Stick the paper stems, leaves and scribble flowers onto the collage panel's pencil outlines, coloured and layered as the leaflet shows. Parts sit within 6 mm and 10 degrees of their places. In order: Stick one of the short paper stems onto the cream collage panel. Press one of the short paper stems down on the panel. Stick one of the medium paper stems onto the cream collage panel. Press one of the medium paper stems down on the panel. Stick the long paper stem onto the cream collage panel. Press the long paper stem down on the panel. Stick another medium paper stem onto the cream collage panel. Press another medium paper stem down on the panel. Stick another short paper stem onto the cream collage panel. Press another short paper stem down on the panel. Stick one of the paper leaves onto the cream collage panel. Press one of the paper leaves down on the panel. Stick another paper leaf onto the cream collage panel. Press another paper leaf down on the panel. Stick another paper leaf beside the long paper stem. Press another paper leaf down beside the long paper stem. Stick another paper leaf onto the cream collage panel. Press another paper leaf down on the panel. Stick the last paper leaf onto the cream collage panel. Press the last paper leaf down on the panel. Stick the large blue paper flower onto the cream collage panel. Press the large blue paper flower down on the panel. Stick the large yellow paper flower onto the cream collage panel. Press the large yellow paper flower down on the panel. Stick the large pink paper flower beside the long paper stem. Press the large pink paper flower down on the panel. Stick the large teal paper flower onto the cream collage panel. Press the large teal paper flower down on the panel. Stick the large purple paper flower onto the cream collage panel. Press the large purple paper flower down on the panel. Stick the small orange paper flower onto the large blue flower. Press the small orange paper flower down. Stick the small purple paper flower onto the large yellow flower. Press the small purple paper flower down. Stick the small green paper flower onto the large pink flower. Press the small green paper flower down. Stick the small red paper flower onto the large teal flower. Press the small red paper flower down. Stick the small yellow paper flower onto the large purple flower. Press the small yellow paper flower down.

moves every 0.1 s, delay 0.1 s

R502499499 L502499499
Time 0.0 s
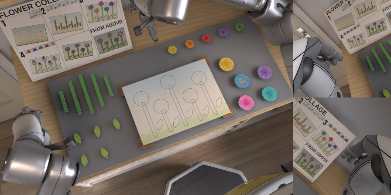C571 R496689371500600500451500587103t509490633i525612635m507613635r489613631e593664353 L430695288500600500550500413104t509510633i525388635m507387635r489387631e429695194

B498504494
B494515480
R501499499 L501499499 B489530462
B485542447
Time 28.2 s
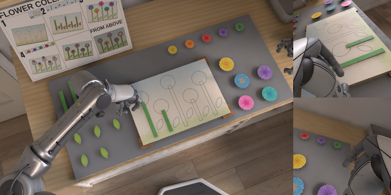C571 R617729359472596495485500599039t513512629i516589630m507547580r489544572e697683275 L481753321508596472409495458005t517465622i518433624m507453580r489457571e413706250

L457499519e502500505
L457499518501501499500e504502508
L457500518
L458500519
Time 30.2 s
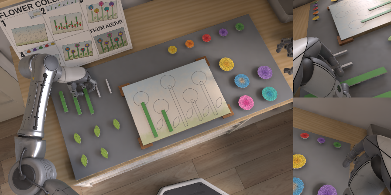C571 R617729359472596495485500599039t513512629i516589630m507547580r489544572e697683275 L441761340512596474409500459005t517465622i518433624m507453580r489457571e419712260

L501502500
hold
hold
L500499498
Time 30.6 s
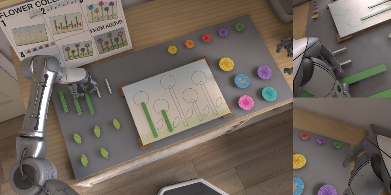C571 R617729359472596495485500599039t513512629i516589630m507547580r489544572e697683275 L441763340512596474409500459005t517465622i518433624m507453580r489457571e419712260

Lt500499500i500502500
Lt501496500i501505500
hold
Lt501496500i501505500
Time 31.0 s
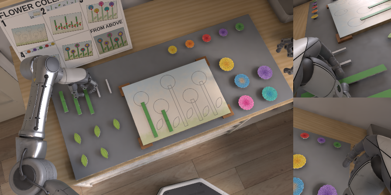C571 R617729359472596495485500599039t513512629i516589630m507547580r489544572e697683275 L441763340512596474409500459004t517464622i518435624m507454580r489457571e419712260

Lt500501500i500505500
L500499499t500501500i500505500
Lt500498500i500502499
Lt500496499i500502498m500500497r500500498
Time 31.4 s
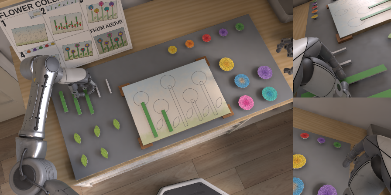C571 R617729359472596495485500599039t513512629i516589630m507547580r489544572e697683275 L441762340512596474409500459000t517463622i519440625m507454580r489457571e419712260

Lt501495499i501503498r500500497
L500496499m500500496r500500497
L500493499m500500497r500500497
Lm500500497r500499497
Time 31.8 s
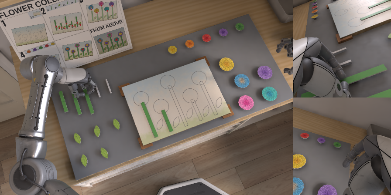C571 R617729359472596495485500599039t513512629i516589630m507547580r489544572e697683275 L441762340512596474409500459000t518462622i519439624m507453577r489457569e419712260

hold
hold
L502492499e501495501
L506485498t500497499i500503498m500499500e500490501
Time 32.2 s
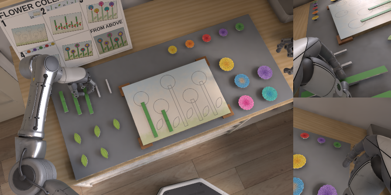C571 R617729359472596495485500599039t513512629i516589630m507547580r489544572e697683275 L441761340512596474409500459000t518462622i520439624m507453574r489456566e419712260

L519482496501499501500
L533485494i500503499
L544490493r500500501
L549494493m500500501
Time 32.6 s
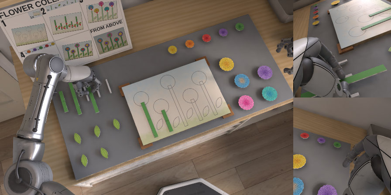C571 R617729359472596495485500599039t513512629i516589630m507547580r489544572e697683275 L449755339511596475409499458000t518462622i519439624m507453574r489456566e417708257

L551498492500499499500
L551499492e501500502
L550499492
L551499492
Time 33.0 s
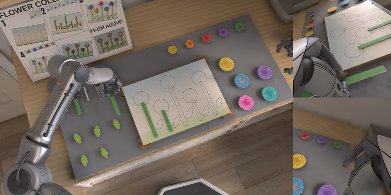C571 R617729359472596495485500599039t513512629i516589630m507547580r489544572e697683275 L469754336511596475410499457000t518461622i519439625m507453575r489456567e417708257

L551499492
L550500492500499499500
L551499492e511501516
L551499492e512500517
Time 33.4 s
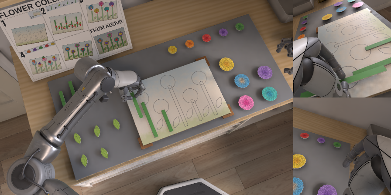C571 R617729359472596495485500599039t513512629i516589630m507547580r489544572e697684275 L490754333511596475410499457000t518461622i519439625m507453575r489456567e419709261

L550499492e513499518
L550501492e515504519
L550502492e516504520
L548504492500499499500
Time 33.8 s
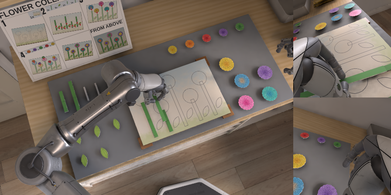C571 R617730359472596495485500599039t513512629i516589630m507547580r489544572e697683275 L510754330511596474410499457000t518461622i519439625m507453575r489456567e424708268

L539510493
L528511496
L514514496
L505513497
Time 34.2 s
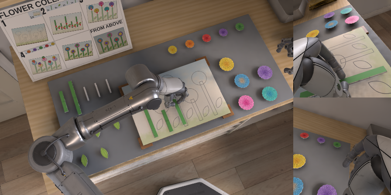C571 R617729359472596495485500599039t513512629i516589630m507547580r489544572e697684275 L527757328512596474410499456000t518461622i519439625m507453575r489456567e431711275

L500509499
L500505500
hold
hold
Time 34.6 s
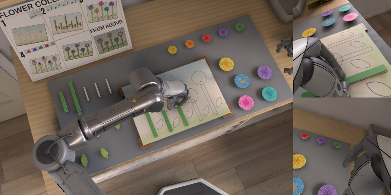C571 R617729359472596495485500599039t513512629i516589630m507547580r489544572e697684275 L529761328512596474410500456000t518462622i519439624m507453575r489456567e432713275

hold
Lt500498500i500501500
Lt500499500i500499500
Lt500501500
hold
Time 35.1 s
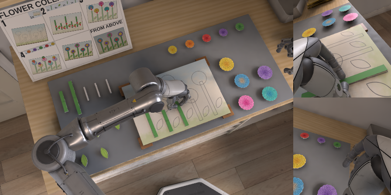C571 R617729359472596495485500599039t513512629i516589630m507547580r489544572e697684275 L529761328512596474410500456000t517462623i519440624m507453575r489456567e432713275

Lt500502500i500498500
Lt500502500
Lt499505500i499495500
Lt499505500i499495501
Lt499505500i499495501
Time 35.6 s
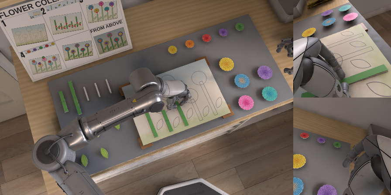C571 R617729359472596495485500599039t513512629i516589630m507547580r489544572e697684275 L529762328512596474410500456003t517464622i519437624m507453575r489456567e432713275

Li499496501
L499498498t500501500
L499495498t500499500i499498500m500500505r500501505
L497494498499500502500i500501499
